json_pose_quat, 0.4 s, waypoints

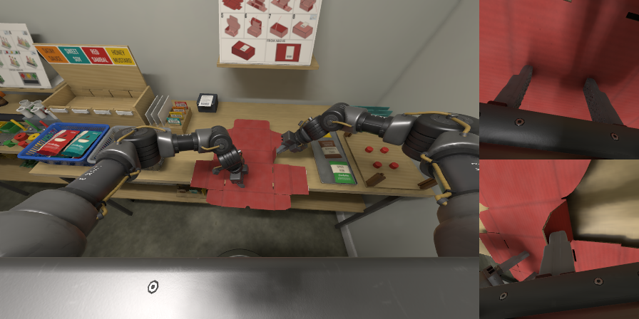R 607 -190 938, 17 49 -85, 1 -87 -50, 0. L 496 -16 870, 12 -26 -96, 99 -7 14, 70. Base. Head 0 54. Camera 121 0 1534, 59 0 -81, 0 -100 0
{"right": {"position": [0.607, -0.190, 0.938], "rotation": [0.257, -0.963, 0.017, -0.082], "gripper": 0.000}, "left": {"position": [0.496, -0.016, 0.870], "rotation": [0.136, 0.731, 0.667, -0.043], "gripper": 0.070}, "base": [0.000, 0.000, 0.000], "head": [-0.001, 0.943]}

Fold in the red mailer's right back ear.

{"right": {"position": [0.624, -0.140, 0.894], "rotation": [0.260, -0.965, 0.035, -0.010]}, "left": {"position": [0.499, -0.015, 0.859], "rotation": [0.082, 0.727, 0.676, -0.090]}}
